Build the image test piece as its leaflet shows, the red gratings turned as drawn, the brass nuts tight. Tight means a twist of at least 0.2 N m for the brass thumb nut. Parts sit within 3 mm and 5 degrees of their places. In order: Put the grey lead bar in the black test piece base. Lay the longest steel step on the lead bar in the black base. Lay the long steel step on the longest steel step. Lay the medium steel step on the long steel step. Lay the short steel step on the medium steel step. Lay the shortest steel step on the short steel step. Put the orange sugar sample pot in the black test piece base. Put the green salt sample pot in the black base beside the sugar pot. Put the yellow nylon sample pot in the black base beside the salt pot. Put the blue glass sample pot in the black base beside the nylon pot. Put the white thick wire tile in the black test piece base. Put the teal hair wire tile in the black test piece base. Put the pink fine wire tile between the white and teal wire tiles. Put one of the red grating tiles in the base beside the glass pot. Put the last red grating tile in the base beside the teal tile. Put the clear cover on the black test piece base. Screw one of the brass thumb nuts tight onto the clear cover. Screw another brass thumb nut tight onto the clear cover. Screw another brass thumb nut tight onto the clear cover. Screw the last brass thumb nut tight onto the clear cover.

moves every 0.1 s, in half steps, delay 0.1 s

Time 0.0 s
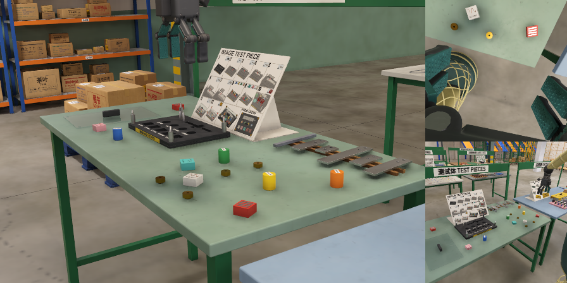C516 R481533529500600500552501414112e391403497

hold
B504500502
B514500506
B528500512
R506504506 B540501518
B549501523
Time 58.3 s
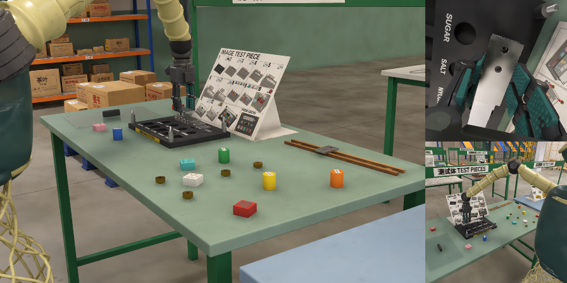C516 R470596714500600500585500552039e449468619

hold
hold
hold
hold
R502500498
hold
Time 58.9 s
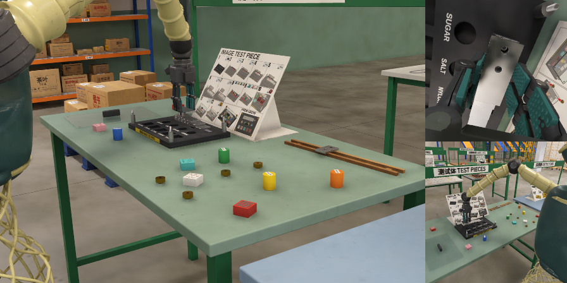C516 R470596714500600500585500552039e449468619

hold
hold
R498502500
R496508500
R498510500
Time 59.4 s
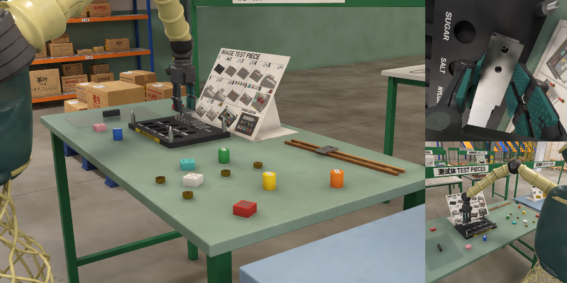C516 R470597714500600500585500552039e449468619

R500506500
R500504500
R498506500
R498514500
R500520500
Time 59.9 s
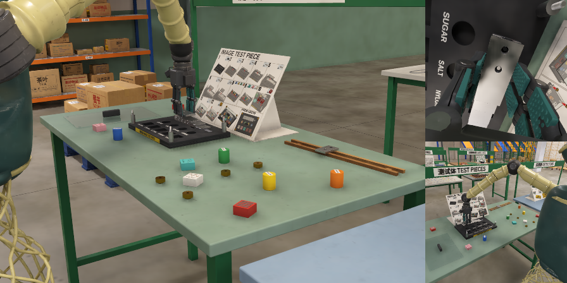C516 R470599714500600500585500552039e449470620

R500514500498500500500
hold
hold
R500502500500500500515
R500502500500500500509
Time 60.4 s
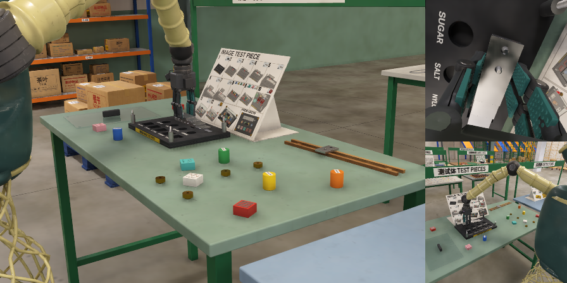C516 R470602714500600500585500552039e450472621

hold
hold
hold
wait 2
R498500500
hold
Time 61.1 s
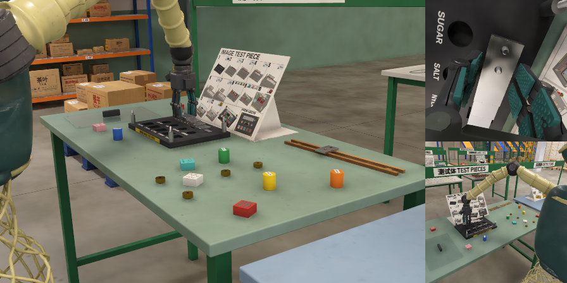C516 R470602714500600500585500552049e450472621

hold
hold
R500480500
R504460496500502500500
R522446468500508500500
R543444436500516500504e524440448
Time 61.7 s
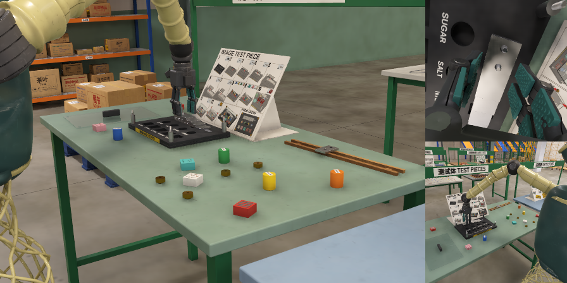C516 R470598714500600500586500552049e449469620

R561462413500524500500
R572484400498530500500
R576496396498534500500
R578498398498536500500
R583498401500538500500
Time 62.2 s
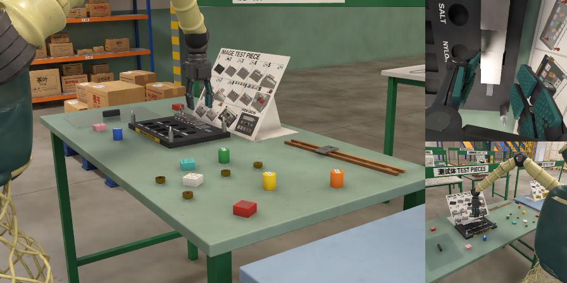C516 R487590690500600500595500530053e457454604

R587500403500540500500
R589500407498542500500
R589500411498542500500
R591500413498542500500
R594500414498542500500
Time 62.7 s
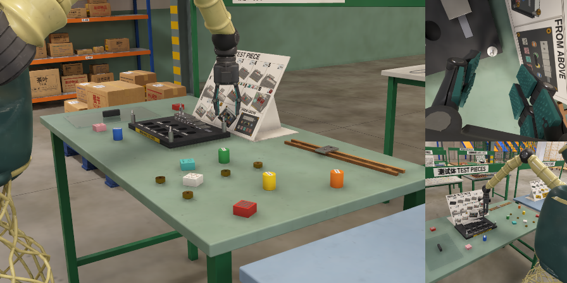C516 R510590664500600500600500491053e466449590

R598500418500542500500
R600500422500542498500
R602500424498542498500
R605498428498540498500
R607500431500538500500
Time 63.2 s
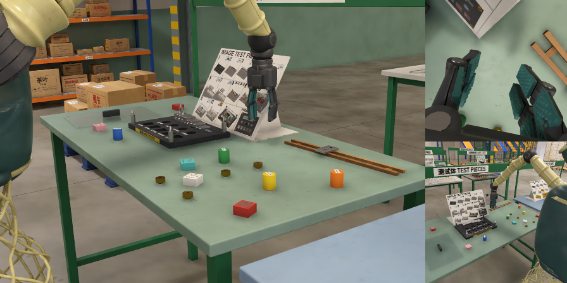C516 R537590642499600500588501453053e476451580

R609500435500536500500
R612502439500534498500
R612508445500532498500
R600528450498526498500
R585546457500518498500
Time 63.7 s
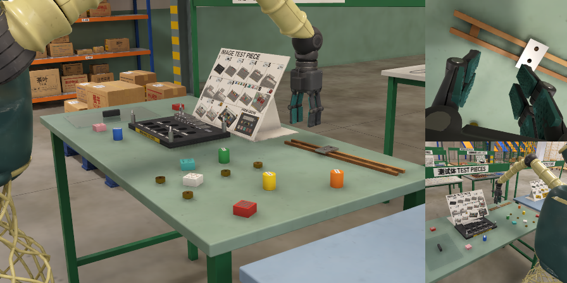C516 R568591624499600500567501426053e488461572

R550552476500510498500
R517544493
R498522502
hold
hold
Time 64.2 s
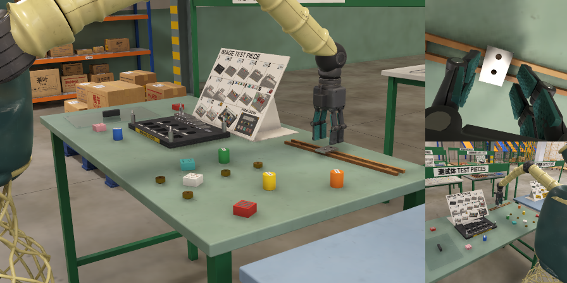C516 R580602618499600500560500420053e495474571

hold
R500516502
R498528502
R498532500
R500528500
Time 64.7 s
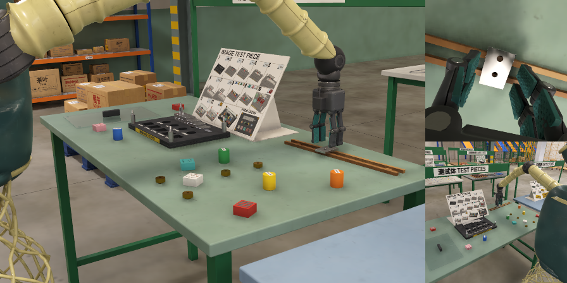C516 R580605618500600500560500420053e496476571

R500518500
hold
hold
R498500500500500500460
R500500500500500500460
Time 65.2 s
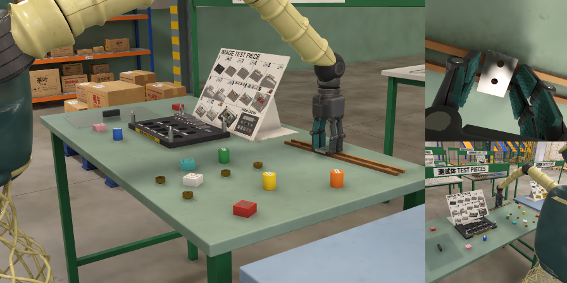C516 R580609618500600500560500420053e497479572

R500500500500500500460
R498502500500500500490
R498500500500500500490
R498500500500500500490
R500498500
R500486500
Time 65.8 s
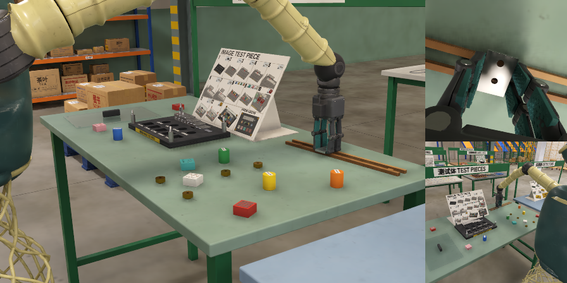C516 R580609618500600500560500420039e497479572

R500470500
R498448500
R498438500
R498456500
R498486500
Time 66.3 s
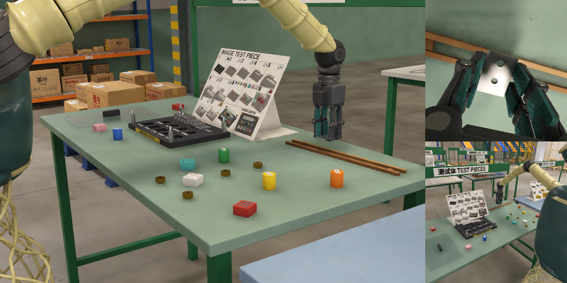C516 R580598618500600500560500420039e495472570

hold
hold
R490482505500496500500
R477466512500492500500
R444462526500486500500
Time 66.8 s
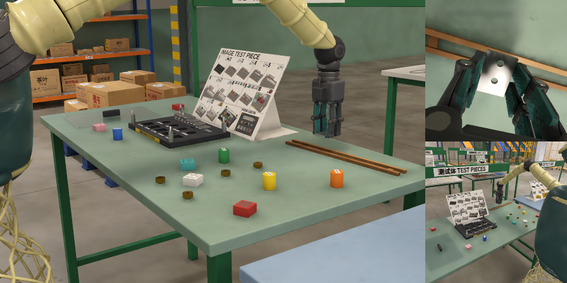C516 R579596618500600500562500421039e494470570

R411470541500480500500
R394480550498474500500
R388490555498468500500
R388496561500466502500
R393498565500466502500
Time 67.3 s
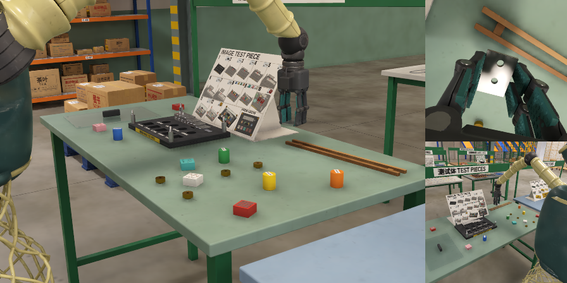C516 R553591631501600500579499438039e483456575

R395498568500462502500
R397496574500462502500
R402496580500462502500
R404498582500460500500
R408498585500458500500e473500534
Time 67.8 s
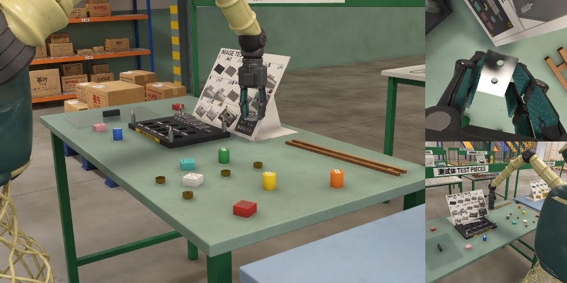C516 R528590649500600500594500466039e472449584

R411496587500460502500e477506534
R413498591502460502500
R413498591502460500500
R413498593500460500500
R417496593500462502500
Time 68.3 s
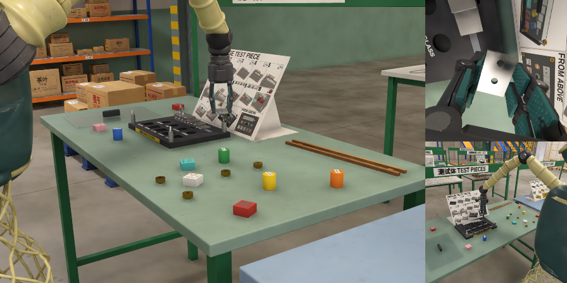C516 R503590673500600500600500505039e463451595

R419498597502464502500
R421498596502466500500
R421498598500468500500
R422500600502472500500
R427514594502476500500
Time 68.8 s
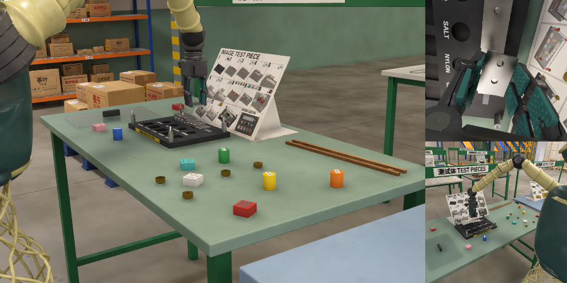C516 R479589703500600499591501541039e454458610

R436524583502480500500
R460532551502488500500
R485534519
R500522502
hold
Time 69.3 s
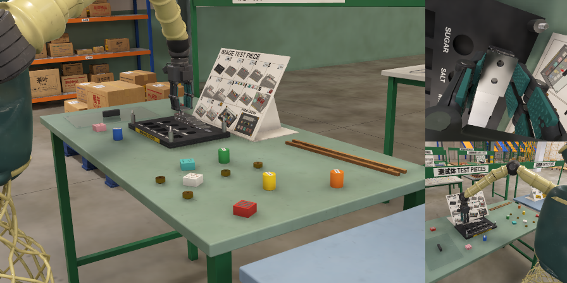C516 R468596718500600500585500552039e447470621

R500498498500500500500
hold
hold
hold
R502498500
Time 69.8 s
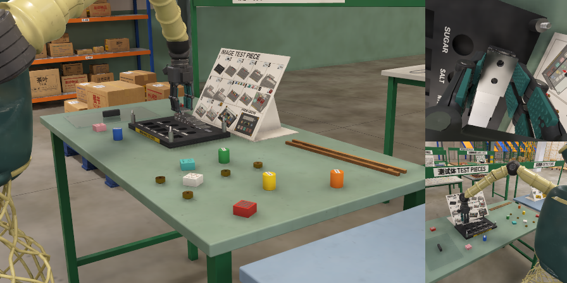C516 R468597718500600500585500552039e447471621

hold
hold
hold
R500502498502500502500
R500506498
R500508498
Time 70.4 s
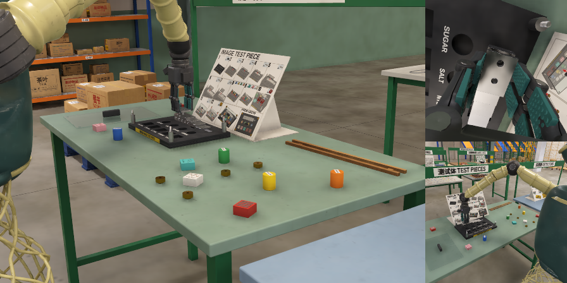C516 R468597718499600501585500552039e448471621

R500508500
R498506500
R498506500
R500508498
R500510498
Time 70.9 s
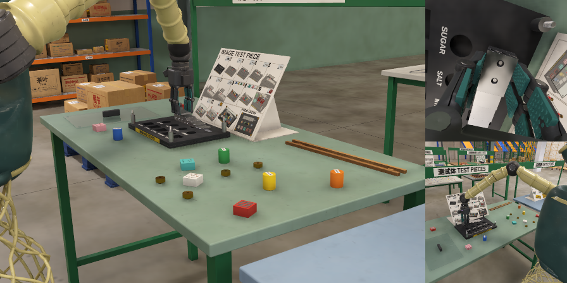C516 R468600718499600501585500552039e448472621

R500506500
R500504500
hold
hold
R500504500502500502514
R500504500502500502509
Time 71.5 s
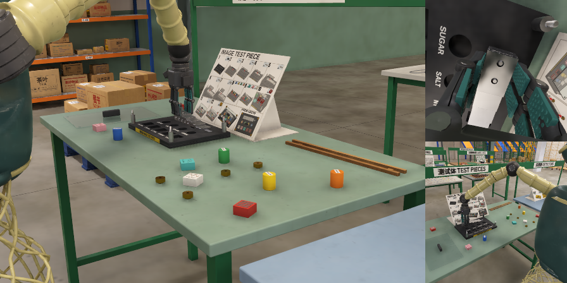C516 R468600717499600501585500552039e448473622

hold
R500500500500500500500
hold
hold
hold
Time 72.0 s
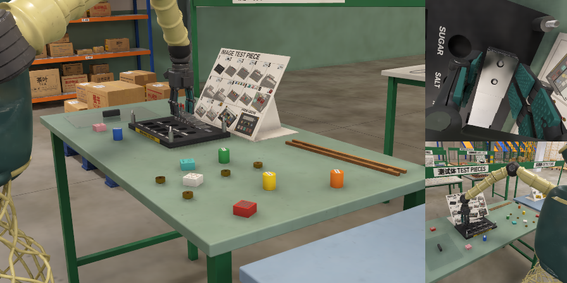C516 R468601717499600501586500552048e449473622

hold
hold
hold
R498500500
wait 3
R500480500
R502458494
R518442469500502500500
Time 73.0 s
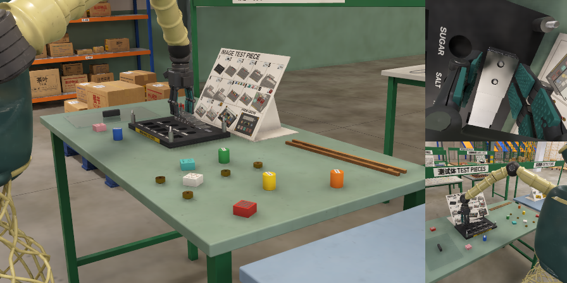C516 R468600718499600501586500552048e449472621

R539438437500504500500
R557456411500506500500
R566480397498508500500
R570496390498510500500
R570502390498510500500
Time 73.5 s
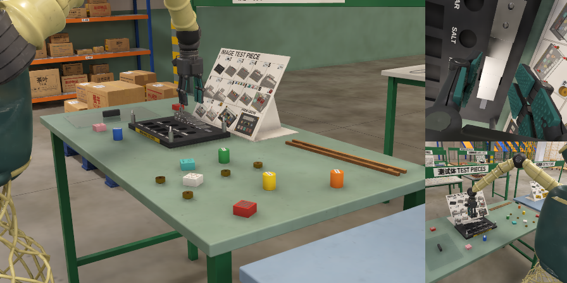C516 R479587699499600502588500548048e455456607

R569502388498510500500
R569502386498512500500
R569500388498512500500e544474426
R570500390498512500500
R570500392498512500500
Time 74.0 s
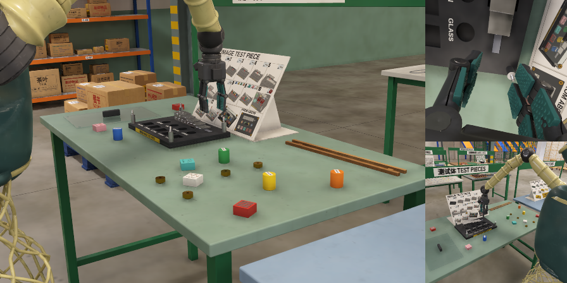C516 R498588668499600501592500539048e467447588

R569502388498512500500
R568502390498512500500
R568500390498512500500
R570502390498512498500
R568502392500514498500
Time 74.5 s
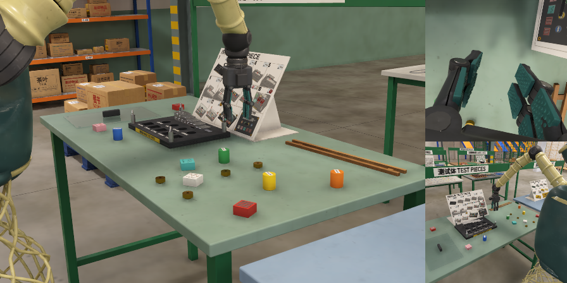C516 R517589638499600501596501527048e477443567

R570500390500514500500
R568500390498512500500
R569502388498512498500
R568500390498512498500
R568500390498512500500
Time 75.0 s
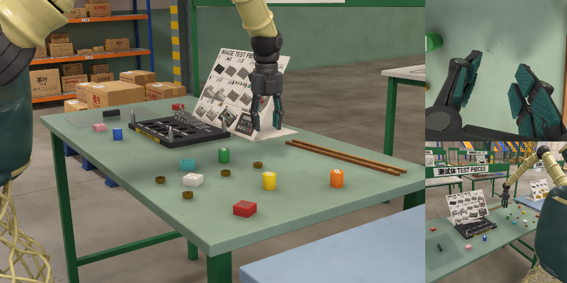C516 R536589607500600501599500515048e484442547

R568500390498510500500
R570502390498510500500
R568500392498510498500
R568500390498510498500
R566502393500510498500
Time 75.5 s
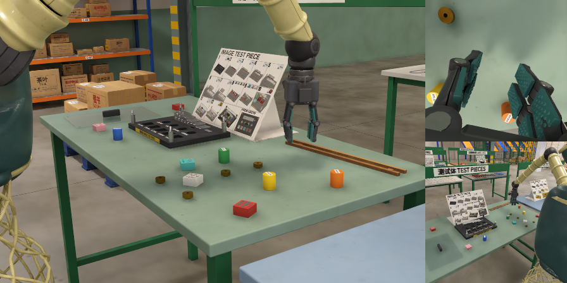C516 R555590577499600500600501505048e491445526

R566508395500508500500
R559514405498506500500
R539526439
R514530477
R502520498
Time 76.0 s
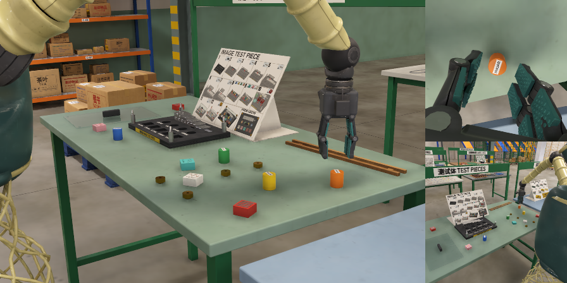C516 R571594551499600500600501498048e496452510

hold
hold
hold
R498508502
R496520502
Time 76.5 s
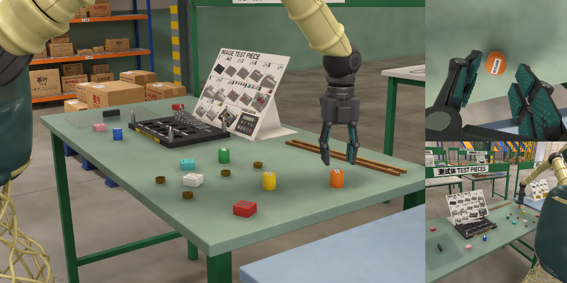C516 R572596550499600500600501498048e497454510

R496534502e514522501
R496544502500498500500
R498538502
R498526500
R498510500
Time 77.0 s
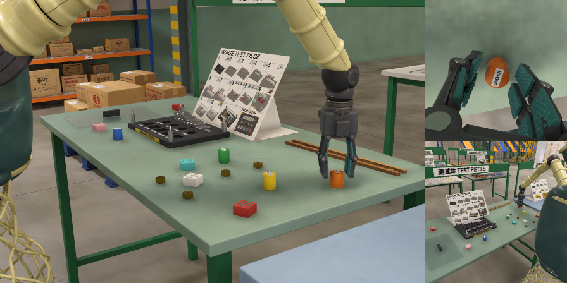C516 R571606551499600500600501499048e500460512

hold
hold
R500498500500500500460
R500498502500500500460
R498498502500500500460
